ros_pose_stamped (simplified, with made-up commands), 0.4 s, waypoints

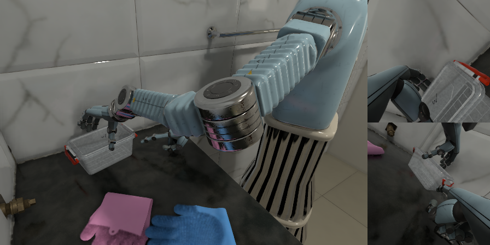R 346 274 1, 5 1 -100, 93 35 5, 0, tips 35 119 86, 29 204 87, 6 62 69, -9 58 64, -22 58 57. L 530 427 90, 10 28 -96, -97 23 -3, 108, tips 16 -19 126, 27 -158 127, 7 -158 132, -12 -164 120, -28 -156 103. Camera -16 793 509, 45 -73 -51, -84 -54 3
right_pose: {position: {x: 0.3456, y: 0.2737, z: 0.0009}, orientation: {x: 0.568, y: 0.823, z: 0.018, w: 0.016}}
right_gripper: {position: 0.0000}
right_thumb: {thumb_x: 0.0346, thumb_y: 0.1191, thumb_z: 0.0860}
right_index: {index_x: 0.0290, index_y: 0.2039, index_z: 0.0866}
right_middle: {middle_x: 0.0061, middle_y: 0.0624, middle_z: 0.0687}
right_ring: {ring_x: -0.0091, ring_y: 0.0578, ring_z: 0.0641}
right_little: {little_x: -0.0216, little_y: 0.0582, little_z: 0.0568}
left_pose: {position: {x: 0.5296, y: 0.4266, z: 0.0900}, orientation: {x: -0.614, y: 0.775, z: 0.078, w: 0.126}}
left_gripper: {position: 0.1080}
left_thumb: {thumb_x: 0.0164, thumb_y: -0.0190, thumb_z: 0.1256}
left_index: {index_x: 0.0265, index_y: -0.1582, index_z: 0.1274}
left_middle: {middle_x: 0.0068, middle_y: -0.1581, middle_z: 0.1317}
left_ring: {ring_x: -0.0122, ring_y: -0.1641, ring_z: 0.1204}
left_little: {little_x: -0.0279, little_y: -0.1557, little_z: 0.1031}

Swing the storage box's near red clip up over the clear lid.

right_pose: {position: {x: 0.3617, y: 0.2805, z: -0.0022}, orientation: {x: 0.567, y: 0.823, z: 0.019, w: 0.016}}
right_thumb: {thumb_x: 0.0346, thumb_y: 0.1191, thumb_z: 0.0859}
right_index: {index_x: 0.0294, index_y: 0.2042, index_z: 0.0875}
right_middle: {middle_x: 0.0061, middle_y: 0.0625, middle_z: 0.0684}
right_ring: {ring_x: -0.0091, ring_y: 0.0579, ring_z: 0.0637}
right_little: {little_x: -0.0211, little_y: 0.0576, little_z: 0.0575}
left_pose: {position: {x: 0.5297, y: 0.4266, z: 0.0895}, orientation: {x: -0.614, y: 0.775, z: 0.078, w: 0.126}}
left_thumb: {thumb_x: 0.0166, thumb_y: -0.0218, thumb_z: 0.1266}
left_index: {index_x: 0.0264, index_y: -0.1540, index_z: 0.1292}
left_middle: {middle_x: 0.0068, middle_y: -0.1532, middle_z: 0.1332}
left_ring: {ring_x: -0.0123, ring_y: -0.1641, ring_z: 0.1207}
